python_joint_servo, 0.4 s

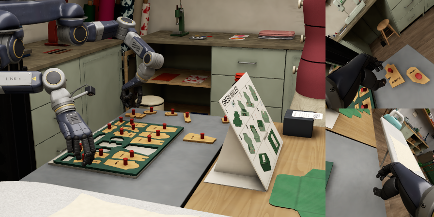R joints 81 78 -97 111 42 -71 67, 461 -378 113, 0 0 -100, 87 -50 0, 30, tips 15 24 124, 24 69 125, 6 69 125, -10 40 66, -22 39 60. L joints 67 86 -112 100 101 -100 -149, 291 333 63, 2 -1 -100, 100 -4 2, 30, tips 15 -25 124, 24 -69 126, 6 -70 126, -9 -40 66, -21 -39 60. Torso joints 548. Base. Camera 1099 -1389 612, -35 89 -29, 93 36 -1
right.servo_j([1.418, 1.356, -1.694, 1.931, 0.740, -1.237, 1.166])
right.gripper.move(0.030)
right.move_thumb(0.015, 0.024, 0.124)
right.move_index(0.024, 0.069, 0.125)
right.move_middle(0.006, 0.069, 0.125)
right.move_ring(-0.010, 0.040, 0.066)
right.move_little(-0.022, 0.039, 0.060)
left.servo_j([1.167, 1.508, -1.953, 1.747, 1.769, -1.743, -2.604])
left.gripper.move(0.030)
left.move_thumb(0.015, -0.025, 0.124)
left.move_index(0.024, -0.069, 0.126)
left.move_middle(0.006, -0.070, 0.126)
left.move_ring(-0.009, -0.040, 0.066)
left.move_little(-0.021, -0.039, 0.060)
torso.move(0.548)
base.move(0.000, 0.000, 0.000)

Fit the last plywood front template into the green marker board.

right.servo_j([1.417, 1.356, -1.695, 1.930, 0.739, -1.237, 1.166])
right.move_ring(-0.010, 0.040, 0.065)
right.move_little(-0.021, 0.039, 0.060)
left.servo_j([1.226, 1.498, -1.990, 1.722, 1.722, -1.740, -2.668])
left.move_thumb(0.014, -0.025, 0.124)
left.move_index(0.024, -0.068, 0.126)
left.move_ring(-0.009, -0.040, 0.065)
left.move_little(-0.021, -0.039, 0.059)
